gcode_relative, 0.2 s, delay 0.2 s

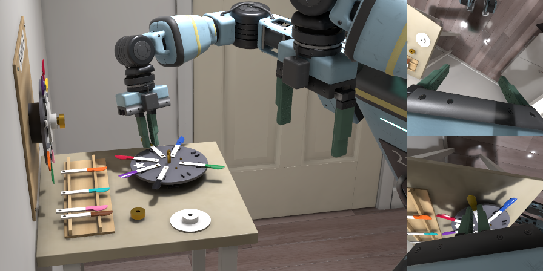R 435 -526 47, 0 29 -96, -100 -2 0, 11. L 474 53 322, 0 0 -100, 0 100 0, 110. Base. Camera 1056 701 735, -47 -76 -44, -85 53 0

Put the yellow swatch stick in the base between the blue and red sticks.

T1 G91 G1 X0.8 Y0.2 Z0.1 A0.0 B0.0 C0.0 S33.8
